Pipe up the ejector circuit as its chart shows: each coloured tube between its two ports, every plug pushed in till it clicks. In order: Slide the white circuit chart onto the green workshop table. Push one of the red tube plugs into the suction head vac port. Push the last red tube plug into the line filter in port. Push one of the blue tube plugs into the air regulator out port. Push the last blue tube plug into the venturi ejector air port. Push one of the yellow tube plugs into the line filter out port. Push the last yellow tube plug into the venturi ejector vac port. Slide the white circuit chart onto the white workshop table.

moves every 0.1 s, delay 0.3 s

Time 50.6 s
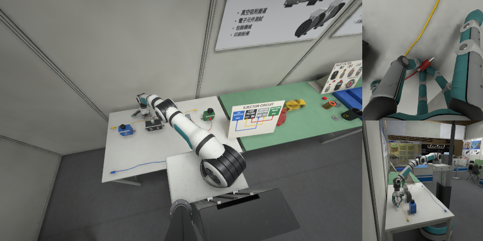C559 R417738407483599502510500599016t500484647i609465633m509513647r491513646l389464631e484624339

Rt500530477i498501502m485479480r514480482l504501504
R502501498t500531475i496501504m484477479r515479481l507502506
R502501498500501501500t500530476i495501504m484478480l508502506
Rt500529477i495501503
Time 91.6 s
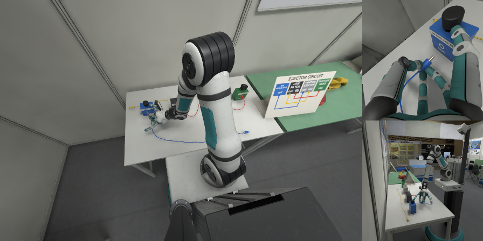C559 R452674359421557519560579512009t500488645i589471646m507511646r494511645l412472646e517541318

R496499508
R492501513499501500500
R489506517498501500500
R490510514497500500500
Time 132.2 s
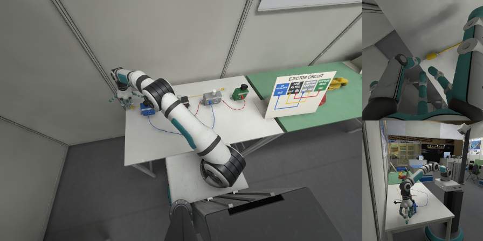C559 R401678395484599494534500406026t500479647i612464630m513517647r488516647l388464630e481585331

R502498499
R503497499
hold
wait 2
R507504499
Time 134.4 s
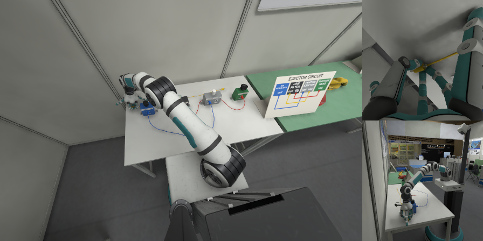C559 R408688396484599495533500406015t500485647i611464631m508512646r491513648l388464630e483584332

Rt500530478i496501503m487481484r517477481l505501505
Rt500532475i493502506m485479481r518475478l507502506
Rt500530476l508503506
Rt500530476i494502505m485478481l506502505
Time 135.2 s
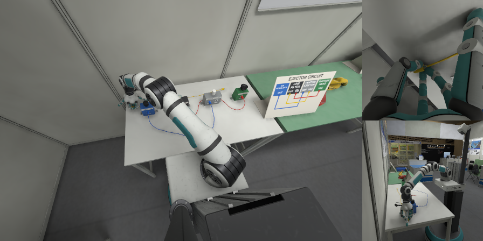C559 R408688396485599495533501406010t500488645i610464632m506510645r493512646l400467640e483584332

R501492498500502502500
R501479498501505502500
R501463498502507502500t500528478i494502505m487480483r516476480
R503453498503509502500t500523484i494502504m490484488r513480485l496499497
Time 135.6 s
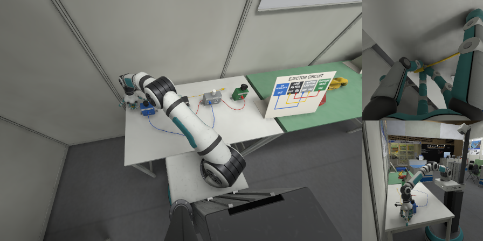C559 R408688396484599495532501405010t500488645i608465633m506510645r492512646l405469643e483584332

R505449498504511502500t500522485i494502504m490485489r513481486
R511452496505513501500t500523483i496501503m489484487r514480484l495499497
R521460493505515500500t500526481i495501503m488481485r515477482
R530471491506516500500t500529478i496501502m486479482r517475479
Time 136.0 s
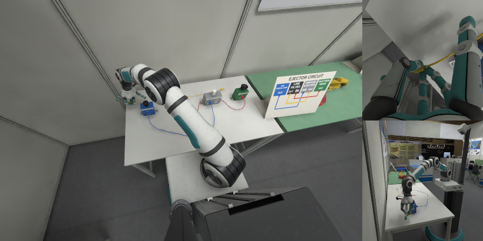C559 R409672395481598501520505402010t500488645i601468639m506511645r492512647l406469644e486572328

R538482489506516499500t500530476i499500500m486478481r518474478
R543490487506516498500i499501501
R545496487507517498500i497501502
R546499487507517498500
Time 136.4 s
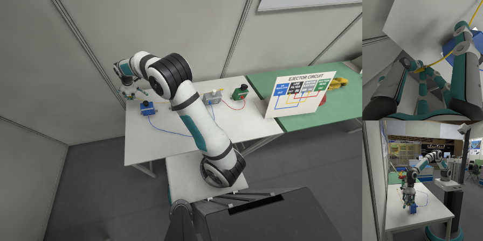C559 R419656393482597514497514401010t500488645i595469643m506511645r492512647l401468641e494555319

R546499487506516498500i499500500
R546499487506516498500
R546499487506516497500i500500499
R546499486506516497500i498501501
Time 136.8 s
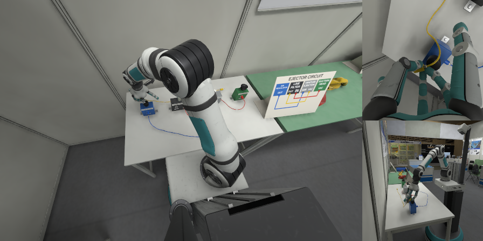C559 R439655388490596528472524407010t500488645i593470644m506511645r493512647l401468641e504542310

R546499487507517498500i497501502
R546499487507517498500i496501502
R546499487506517498500i498501501
R546499487506517498500
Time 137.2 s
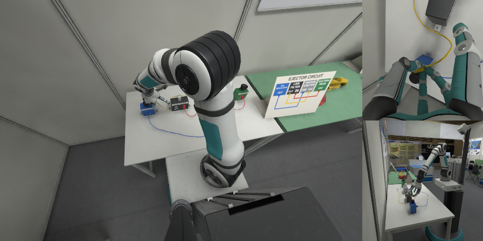C559 R459655382501593538451534419010t500488645i592470644m506511645r493512647l401468641e513535301

R546500487507517498500
R545501488507516497500
R543502488506516497500
R539507489506517498500
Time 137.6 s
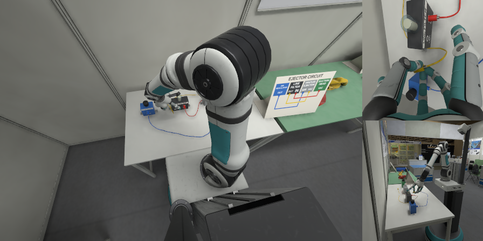C559 R480655377514588545434542438010t500488645i590471645m506511645r493512647l401468641e521530295

R533513491506516497500
R524520494505515497500
R515525496504514497500
R508525497503511497500
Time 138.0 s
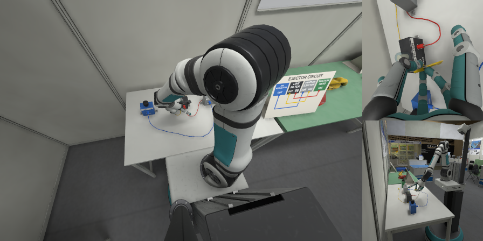C559 R498657372528583548422549461010t500488645i590471645m506511645r493512647l401468641e524529291

R503520499502507498500
R502512500501504499500t500528479i499500500m487480483r516476480
Rt500523484i498500500m489484487r513480484l501500500
R501500499t500522485m490485488r513481485l501500500
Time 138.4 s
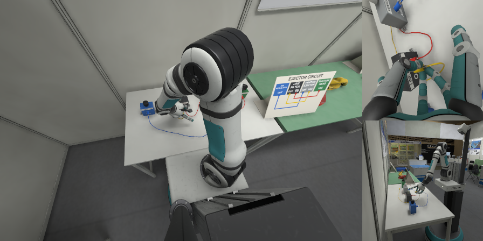C559 R504668371541579546419555478010t500488645i590471645m506511645r493512647l401468641e517533299

hold
R501500499t500523483i501500500m489483487r514480484
R498501500t500528479m487480483r516476480l497500498
R493502503t500530476m486478481r517474477
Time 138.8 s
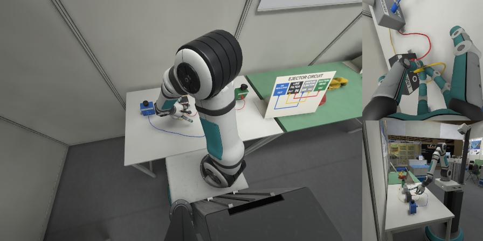C559 R504670371542578546419555481010t500488645i588471645m506511645r492512647l402468641e514535302

R485504507
R476508511500500500500
R475513513
R480518513
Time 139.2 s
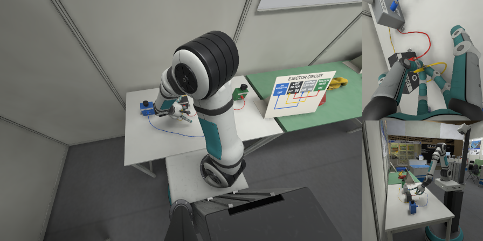C559 R502671372543578546419555482010t500488645i589471645m506511645r493512647l407463643e512535303

R491520508495498499500
R500515504492499499500
R504507502490499499500t500525481i499500500m488482485r515478482
R504501502488499498500t500523484m489484487r514480484
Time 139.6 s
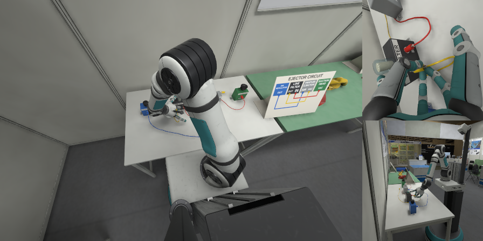C559 R493677376543577547419556483009t500488645i589471645m506510645r493512647l403466642e505541308

R504500503488500498500t500526481m488481485r515478482
R503501503490500498500t500529478i501500500m486479483r517475479
R502503502493500499500t500530476m486478481r517474477
R502504501496500500500
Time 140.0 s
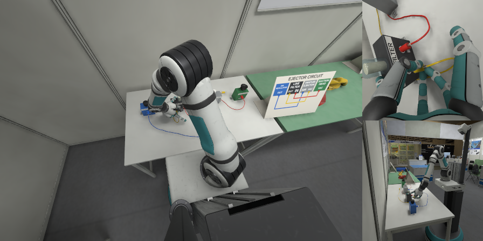C559 R493679377545582537420555475010t500488645i588471645m506511645r493512647l400463638e504543312

R503505501499500500500
R503506501502501501500
R503506500502501501500
R502505500501500501500
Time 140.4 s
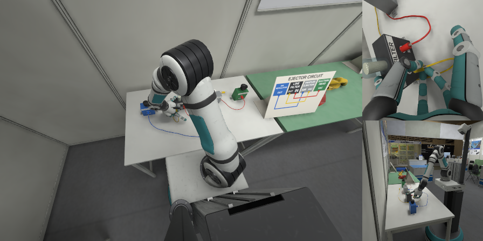C559 R493678378545582535421555473009t500488645i589471645m506511645r493512647l400461638e505543313

R502503499500500500500
R502502499
hold
hold
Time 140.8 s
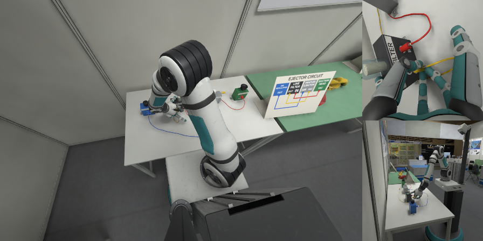C559 R493680378543580541420555477009t500488645i589471645m506511645r493512647l399463638e504543312

R502502501
R503502503497500500500
R502502504496500500500
R501502505495500499500
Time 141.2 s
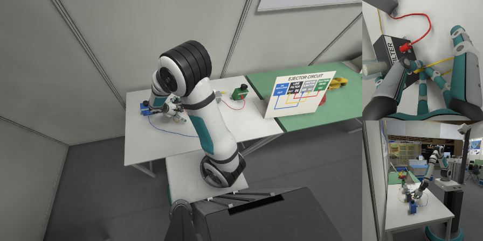C559 R493680378544580541420555478009t500488645i589471645m506511645r493512647l399463638e504544312

R501501505494500499500
R501500505494500499500
R501500504494500499500
R501500504495500499500
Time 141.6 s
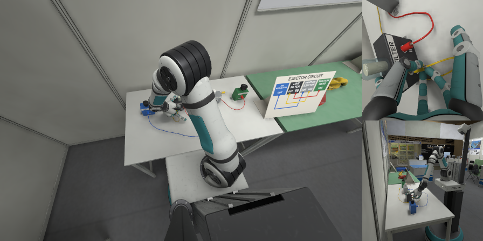C559 R493680380544581539420555476009t500488645i589471645m507510645r493512647l399463638e504544313

hold
hold
hold
R501501503497500500500
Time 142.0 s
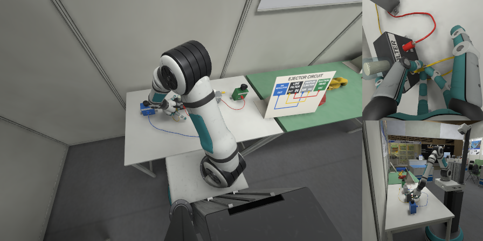C559 R493679381545582535420554473009t500488645i589471645m507510645r493512647l399464638e504545315

R501501504
R501501504
R501502503498500499500
R500502503
